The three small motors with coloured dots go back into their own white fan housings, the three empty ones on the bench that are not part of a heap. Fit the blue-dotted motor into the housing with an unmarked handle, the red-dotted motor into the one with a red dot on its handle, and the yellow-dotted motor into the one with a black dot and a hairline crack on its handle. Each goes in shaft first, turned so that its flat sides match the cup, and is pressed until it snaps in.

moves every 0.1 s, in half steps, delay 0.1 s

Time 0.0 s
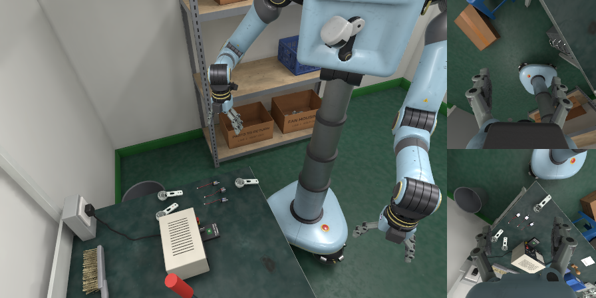C545 R487669452500600500588500453104e499628529 L593683335499600500412500547104e631637405

hold
R502500498498502502500
R506498492496508504460
R513498485494514506460
R519498475490522507460
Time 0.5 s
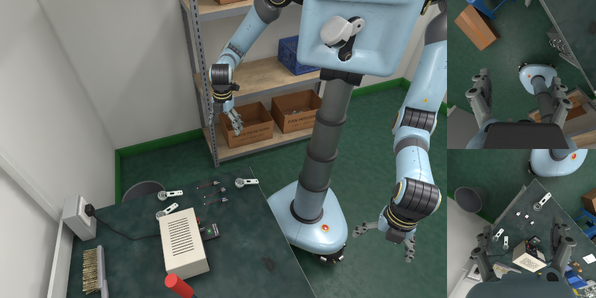C545 R488669450497600497586501448092e503630528 L593683335500600500412500547104e631637405

R524498469487528509464
R526498467487532511500
R526498467487532511500
R526498469489534509500
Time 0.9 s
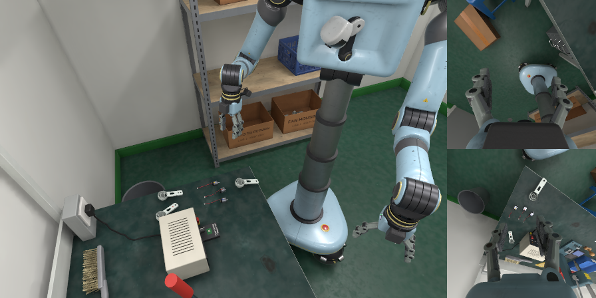C545 R494669443488599489571501430056e519640522 L593683335500600500412500547104e631637405

R526498469492534508500
R524498469492534506500
R524498471494534506500
R524498473496534506500
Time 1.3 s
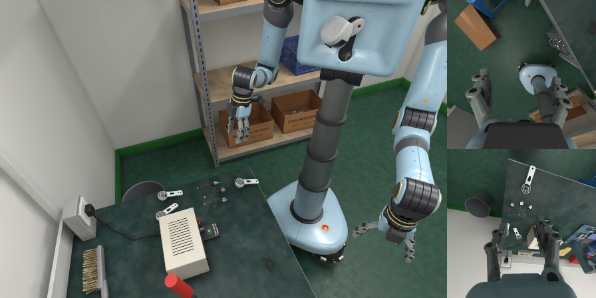C545 R499669436481597487551499414056e540646510 L593683335500600500412500547104e631637405

R519498479496528504500
R513498487498518502500
R506498494500510500500
hold
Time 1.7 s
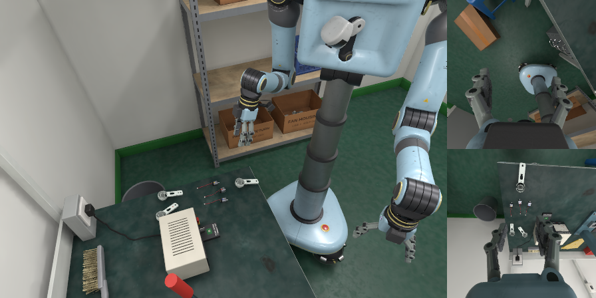C545 R502668433477597489537498407056e552647502 L593683335499600500412500547104e631637405

hold
hold
R500504500 L500502500
R500512500e504512502 L500510500e500512500
R500522500e504524500 L500522502e500526500
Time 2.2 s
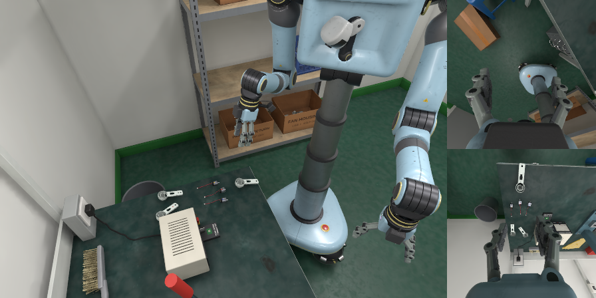C545 R502669433477597489537498407056e552648502 L593684335499600500412500547104e631637405

R500532500e502536500 L502532502e500536500
R500540500e502540502 L500540500e500540500
R500550500e504540506 L500550500e500542500
R500550500e504540506 L500550500e500540500
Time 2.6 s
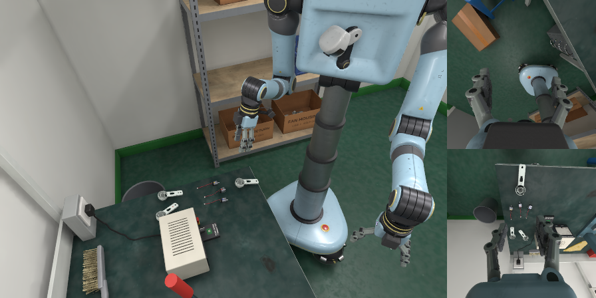C545 R502677433477597489537498407056e552653502 L593692335499600500412500547104e631644405

R500542502e502540504 L500542500e500540500
R500538502e502540502 L500538500e500540500
R500536500e502540500 L500536502e500540500
R500538500e502540500 L500538502e500540500
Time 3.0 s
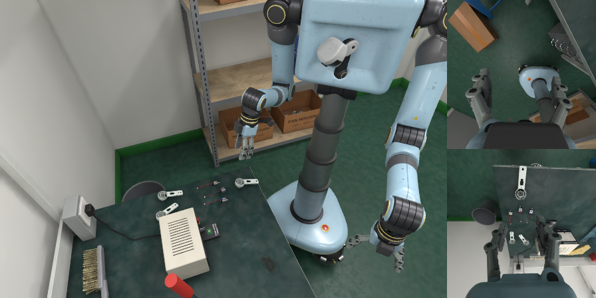C545 R502688433477597489537498407056e552664502 L593703335499600500412499547104e631655405

R500538500e502540500 L500538500e500540500
R502540502e502540502 L500540500e500540500
R500538500e502540500 L500538500e500542500
R500538500e502540500 L502538502e500542500
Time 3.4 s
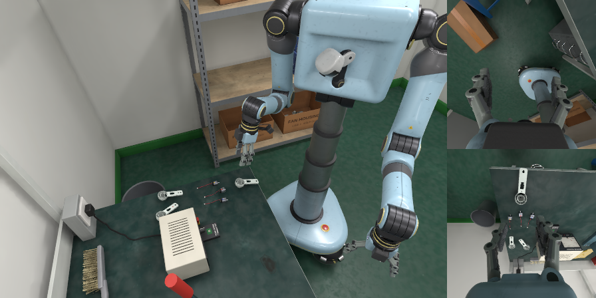C545 R502697433477597489537498407056e552673503 L593712335499600500412500547104e631664405

R500538500e502540502 L500540500e500542500
R500540500e502540502 L500540500e500542500
R500538500e502540500 L500536500e500542500
R500538500e502540500 L500536500e500542500
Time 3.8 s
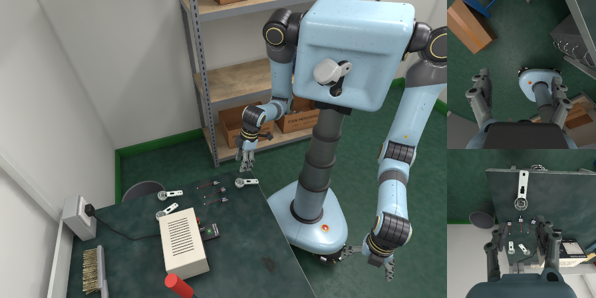C545 R502704433477597489537498407056e552680502 L593719335499600500412500547104e631670405

R500538502e502540502 L500540500e500542500
R500540500e502540502 L500540500e500542500
R500538500e502540500 L500536500e500542500
R500530500e500540496 L500528500e500542498
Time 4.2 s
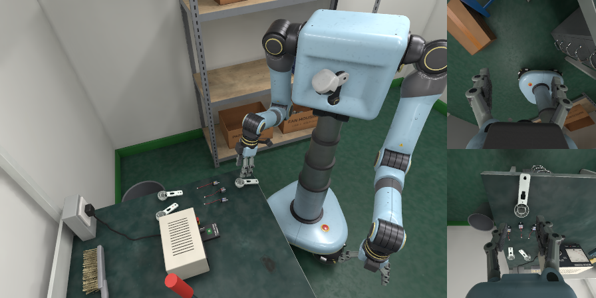C545 R502713433477597489537498407056e552688503 L593728335499600500412500547104e631680405

R500518500e498534494 L500520500e500534498
hold
hold
hold
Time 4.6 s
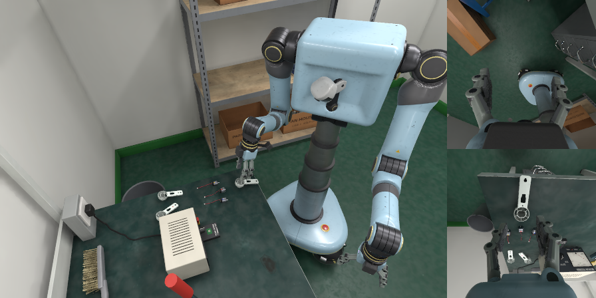C545 R502716433477597489537498407056e552695501 L593731335499600500412499547104e631686405

hold
hold
R498512500500500502500
R496524498
R494538496
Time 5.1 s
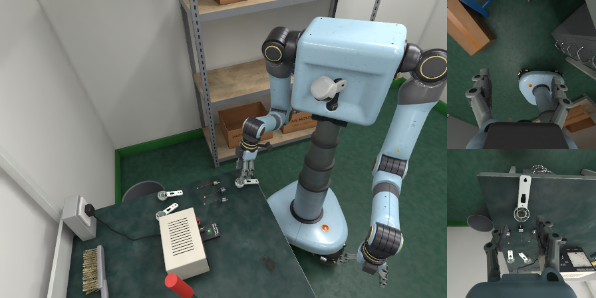C545 R502717433477597489537498407056e552695502 L593731335499600500412500547104e631686405

R492546494500498502500
R490546495
R490540495
R492528498
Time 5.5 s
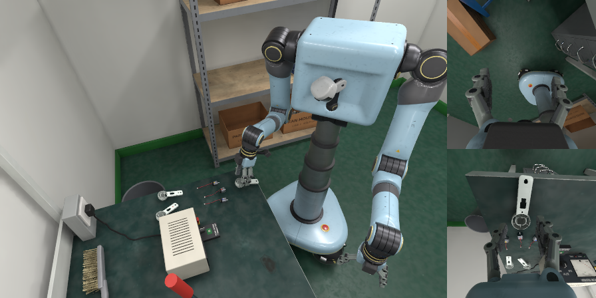C545 R500728431476596489538499407056e551695505 L593731335499600500412500547104e631686405

R496516498
R500506500
hold
hold
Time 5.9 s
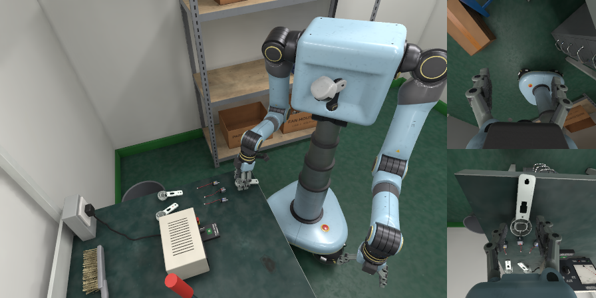C545 R499731431476596489538499407056e551695506 L593731335499600500412500547104e631686405

R500500500500500500477
hold
hold
hold
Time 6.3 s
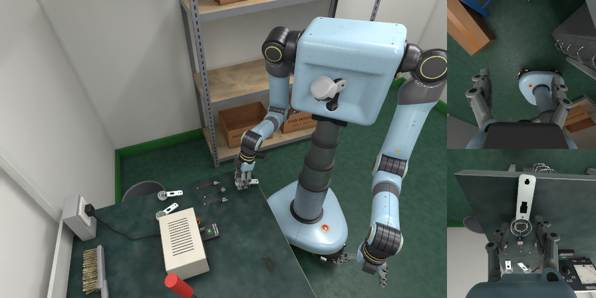C545 R499731431476596489538499407043e551695505 L593731335499600500412500547104e631686405

hold
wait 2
R500498500500500500490
hold
hold
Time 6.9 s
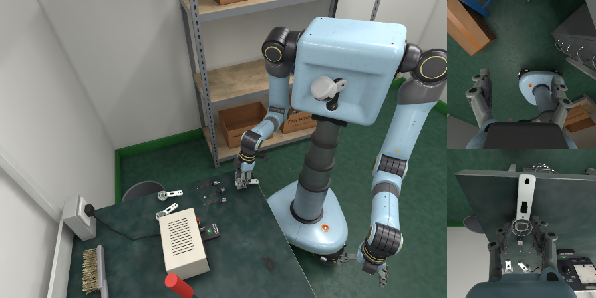C545 R499731431476596489538499407039e551695505 L593731335499600500412500547104e631686405

hold
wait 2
R500490500 L496494502502502502500
R502478500 L492490506506504506460
R502464498498498500500 L484482507511506513460
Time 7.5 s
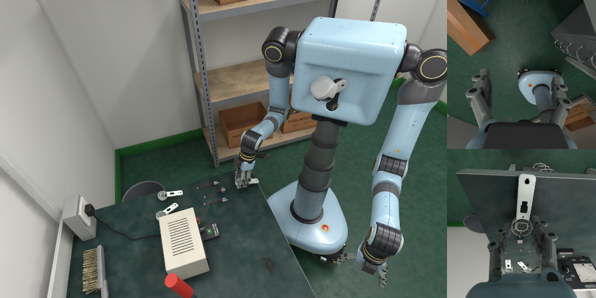C545 R499729431476596489538499407039e551695505 L593731335498600501412498548104e631686404

R502454494498492498500 L475474509515508519460
R503452486496484496500 L471470510517508521460
R505456478494476496500 L471470512519510521460
R508458472492470494500 L471468512521510521470
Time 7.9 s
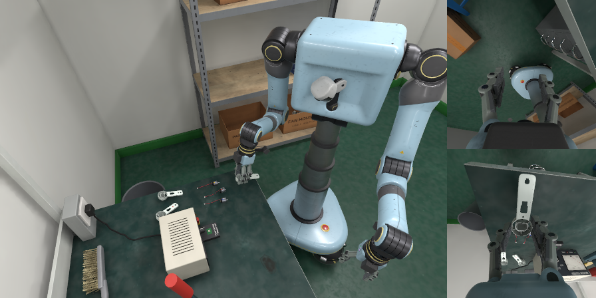C545 R500719428479596483548495413039e547695502 L587724338483598515418478552051e632684399

R510460469492468494500 L471468512521508521500
R510462467490466493500 L471468512519508523500
R508462468490466495500 L471468512519508523500
R508462468488466495500 L471468512519508523500
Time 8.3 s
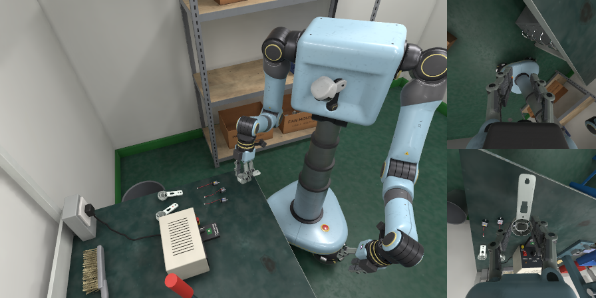C545 R502711422488596474566488426039e541695499 L581719340471592528425460553036e633681395

R510462469488466495500 L471468510519508523500
R510462469488466497500 L471468510519508523500
R510460469488466497500 L471466512519506525500
R508462468488466497500 L471466512519506525500
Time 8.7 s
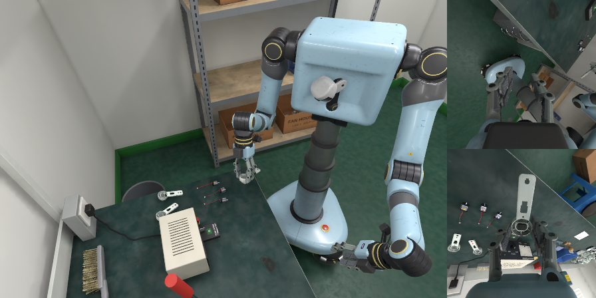C545 R505702414499593464584480449039e530695495 L574711343456579544439438549036e633677389

R508462470488466497500 L471466512517506523500
R510462470486466499500 L471468512517506523500
R510462469484468499500 L471466510519504523500
R510462469484468501500 L473466511519504523500
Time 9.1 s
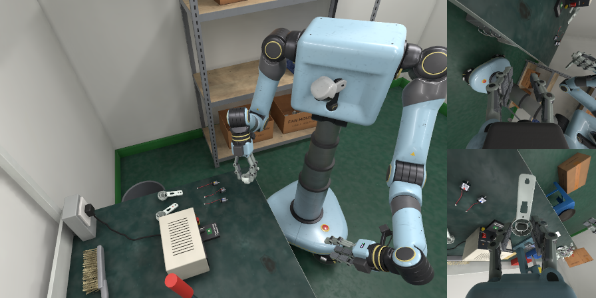C545 R506693407510589456593476474039e521693491 L567703346446563555453423542036e632674386

R510460470486468501500 L473466511519504525500
R510460470486468501500 L471466512519504525500
R508462470484468501500 L471466512517502523500
R508462470482468501500 L471464510517502523500
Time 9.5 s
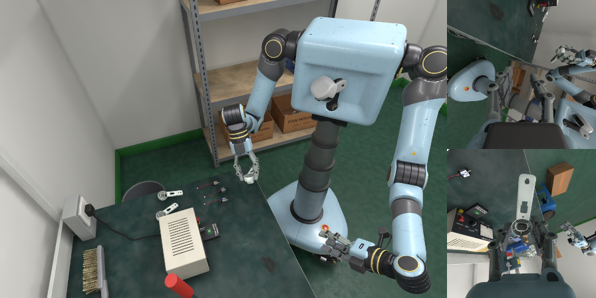C545 R508686401520585451597476497039e517691486 L562697348439547564467412534036e630672384

R510462470482468503500 L473466511519502525500
R510462470482468503500 L471466510519502525500
R510460470482470503500 L471466510519502525500
R508460470482470503500 L473464513519500523500
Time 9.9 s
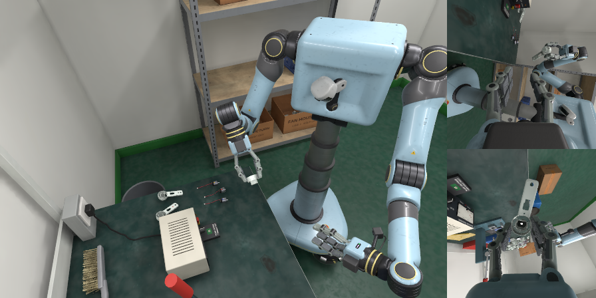C545 R510677395531578446595479523038e511688481 L555689350433526570485404522036e628670382

R510462470482470505500 L473464511517500523500
R510462470480472505500 L473464511517500523500
R510462470480472505500 L471464510519498525500
R510460472480472505500 L473466511519498525500
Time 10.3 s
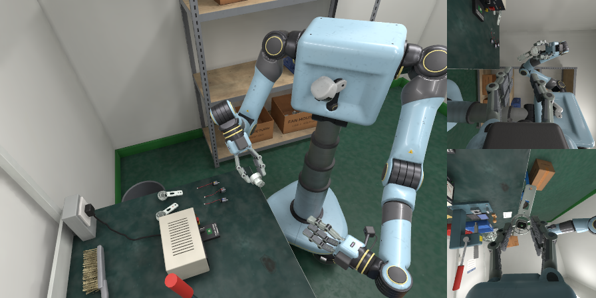C545 R512668387542571443586488549038e507684472 L548680352430501572505400506036e623668382

R510460472480472505500 L473466509519498523500
R508462472478472505500 L473464509519498523500
R508462472478472505500 L473464511517496523500
R510462472478472505500 L473464511517496523500
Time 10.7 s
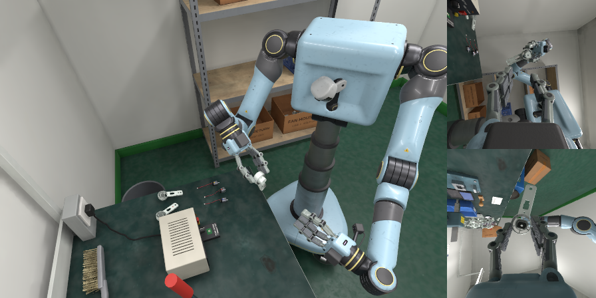C545 R514660381552563443574501568038e505681465 L543673354431479569523403493036e619667383

R510460472478474505500 L473466509519496523500
R510462472478474505500 L474464507519496523500
R510464472478476505500 L473464511519496523500
R516476471480480505500 L473466513517496519500
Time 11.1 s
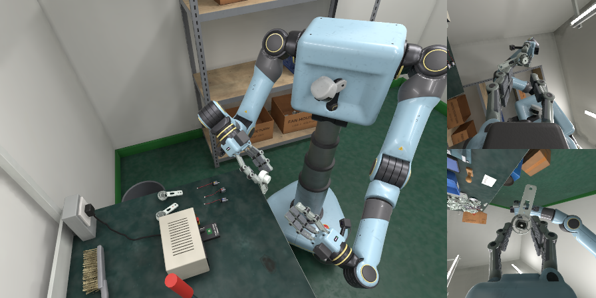C545 R516652375561557444560513579038e505677459 L537666356434460564538409483036e616666384

R522488469484484503500 L473470515513496515500
R521500475492492502500 L479476515507496510500
R517506483498498502500 L485484511504498506500
R510506493 L494490508
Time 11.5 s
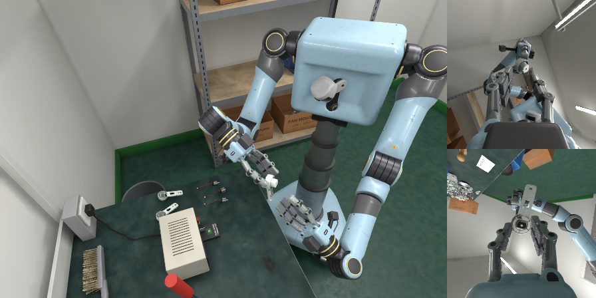C545 R521651369565553445552522583038e510676452 L532660359437448558548415476036e611667389

R504502498500500500500
hold
hold
L500498500498498496500
L500496502497498490500
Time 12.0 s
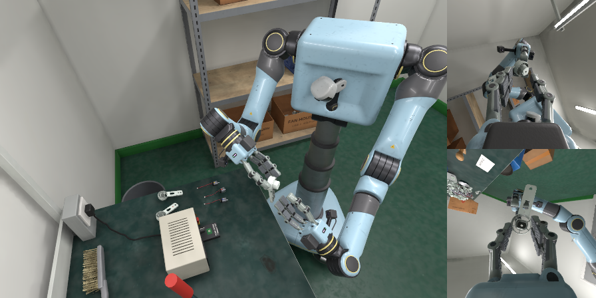C545 R521651369565553445552522583038e510676452 L531659359437449558547415476036e611668390

L502492504495496482500
L504488504491494475500
L506486504489494473500
L504486504490494471500
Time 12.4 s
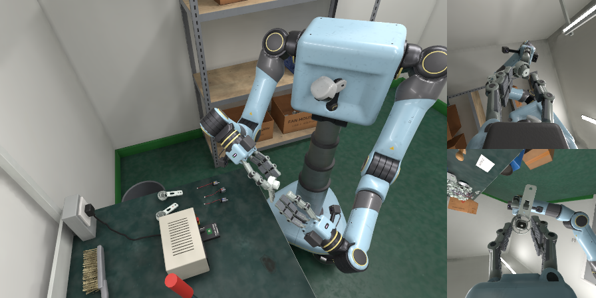C545 R521651369565553445552522583038e510676452 L532657360428462558535408483036e616675394

L504486506490492471500
L504486506490492471500
L506486504492492471500
L506486504492494471500
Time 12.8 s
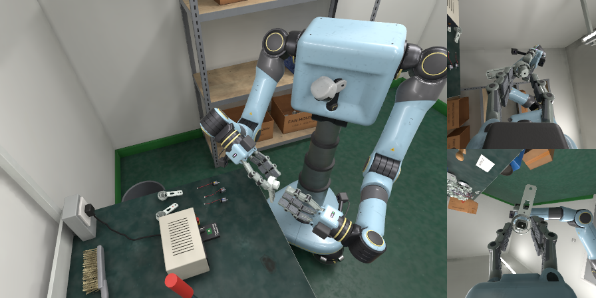C545 R521651369565553445552522583038e510676452 L532655361419481556516402490036e618677397

L504486504490494471500
L504486504489494473500
L504490504493496480500
L502492502497498488500
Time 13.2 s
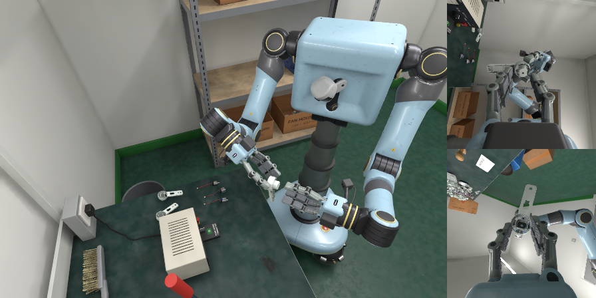C545 R521651369565553445552522583038e510676452 L533652361415505552493400498036e619678397

hold
hold
L502500502
hold
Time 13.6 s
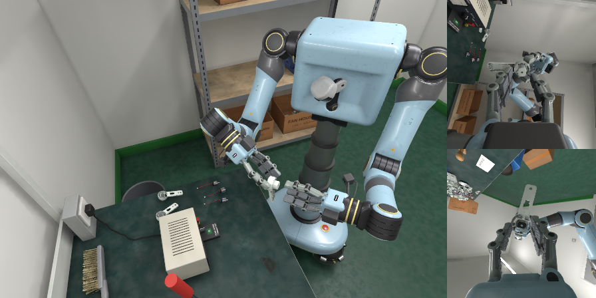C545 R521651369565553445552522583038e510676452 L533651362415509551489401499036e618677397

L500500502498500498500
L492498506498500496500
L481498513500500494500
L473500519500500494500
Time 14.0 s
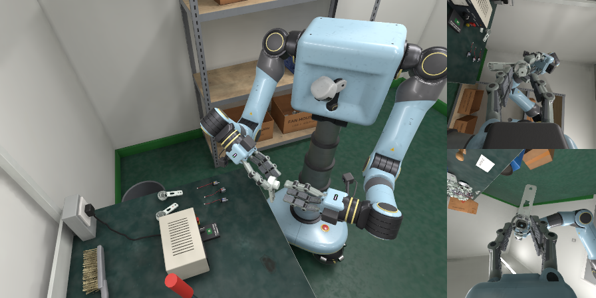C545 R521651369565553445552522583038e510676452 L532651362415511551487401500036e616677397

L471500520500500496500
L479500515
L490502507500498498500
L496502504
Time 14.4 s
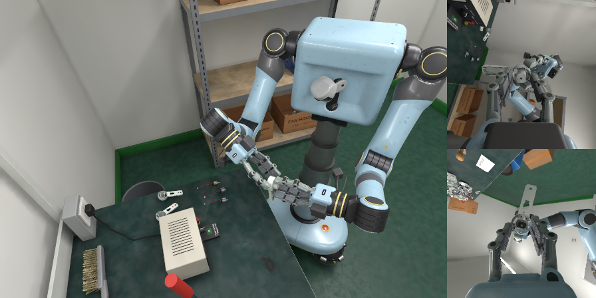C545 R521651369565553445552522583038e510676452 L527651366415513551485401499036e612676400

hold
hold
L500498500500500500474
hold
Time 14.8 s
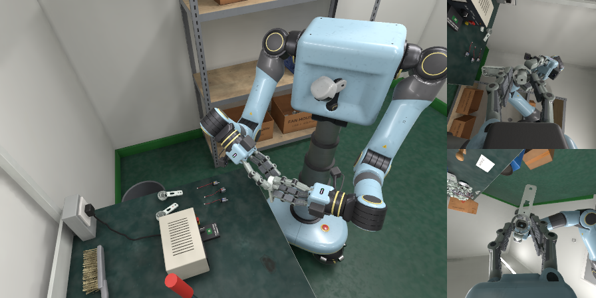C545 R521651369565553445552522583038e510676452 L526652366415513551484401499036e612676400

hold
hold
hold
hold
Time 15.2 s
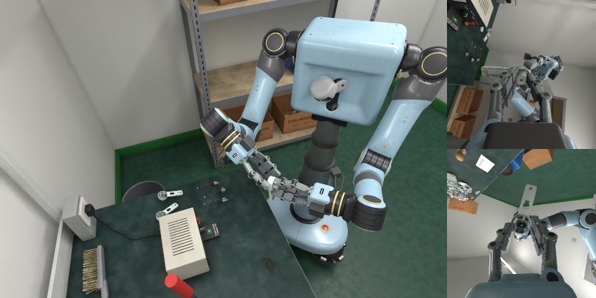C545 R521651369565553445552522583038e510676452 L526652366415513551484401499019e612676400

hold
hold
R500498500498500500518
hold
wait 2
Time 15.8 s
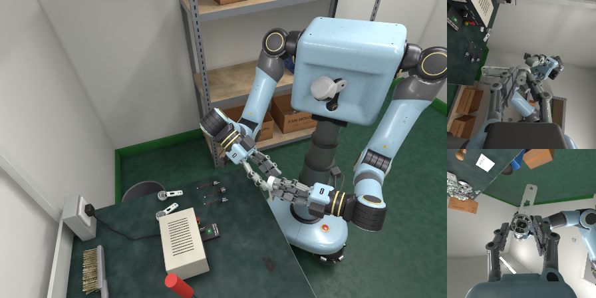C545 R521651369565552445552523583055e510676452 L526652366415513551484401499019e612676400

hold
hold
R498498504
R491492510
R481486517
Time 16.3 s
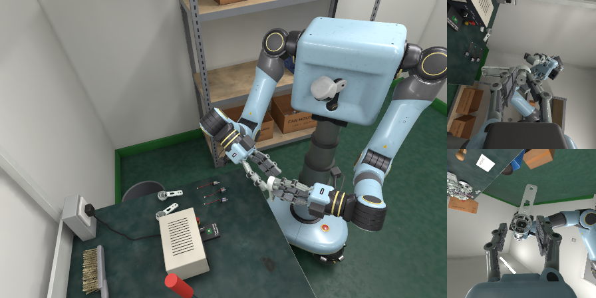C545 R521651369565552445552523583056e510676452 L526652366415513551484401499019e612676400

R471480524500500502500
R464490528500500506500
R462510528501500512500
R463536524503500520500
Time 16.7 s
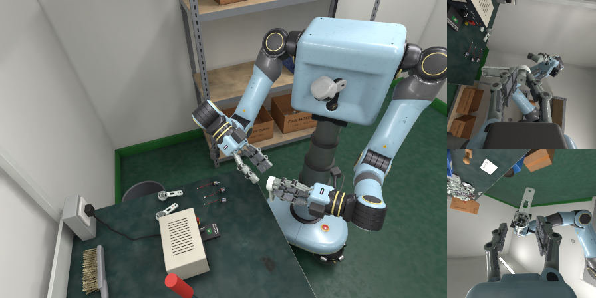C545 R513649375562556445551525582056e501674457 L526652366415513551484401499019e612676400

R463560520503498526500
R465572522504496530500 L502498498498500502500
R465574524506496530500 L500494496496500506500
R463572524506496530500 L500488492491500514500
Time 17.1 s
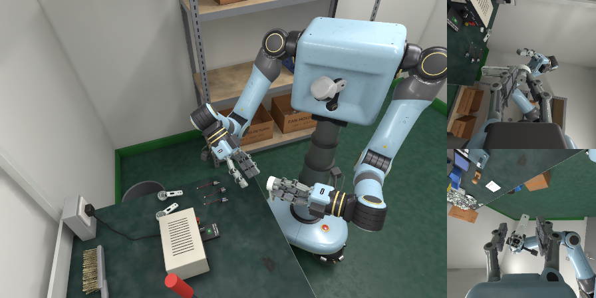C545 R505662379552568447544532584056e500676462 L527651366415513550485401500019e612676400

R462572528508494531500 L501482486485498521500
R464570530510492531478 L499478482481496525500
R466568532512492529500 L499474480480494527500
R468568534512490529500 L499472480480494529500
